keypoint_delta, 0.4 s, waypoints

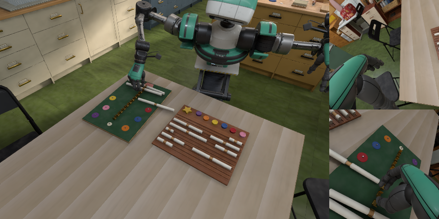R -121 679 871, 9 99 14, -43 16 -89, 22, tips 15 28 125, 24 65 125, 6 65 125, -10 40 65, -21 39 59. L 602 442 625, 0 100 0, 8 0 100, 96, tips 15 12 123, 21 -106 124, 4 -106 125, -13 -107 122, -28 -104 102. Base. Camera 760, 1 70 71, 100 -2 0

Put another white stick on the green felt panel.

R574509460473513453472492442t500499500i500502500m500501500r500500501l500500501 L500500500
